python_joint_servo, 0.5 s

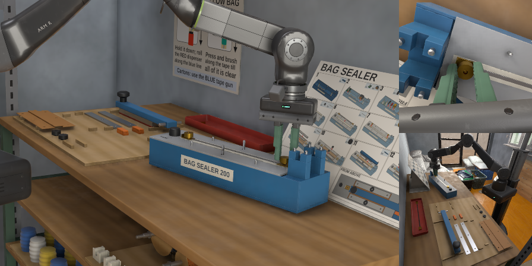R joints 45 64 43 0 73 -67, 507 -540 99, 0 0 -100, -37 93 0, 19. Torso joints 523. Base. Camera -607 -1275 461, 73 64 -24, 67 -75 4
arm.servo_j([0.787, 1.119, 0.745, 0.001, 1.274, -1.171])
arm.gripper.move(0.019)
torso.move(0.523)
base.move(0.000, 0.000, 0.000)

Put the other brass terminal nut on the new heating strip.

arm.servo_j([0.784, 1.120, 0.747, -0.002, 1.273, -0.026])
arm.gripper.move(0.000)
